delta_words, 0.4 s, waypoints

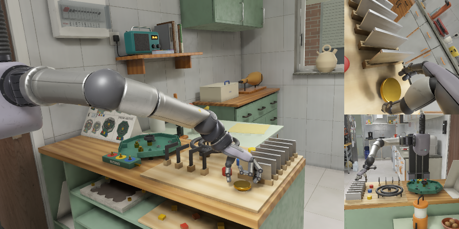R 175 349 708, 0 100 0, 99 0 -16, 60, tips 13 3 105, 20 76 105, 5 75 105, -8 34 55. Base. Camera 390, -2 20 98, 100 8 0

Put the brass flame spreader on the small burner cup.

R left 1 down 16 open 1t500500500i500500500m500500500r500500499 B500500500
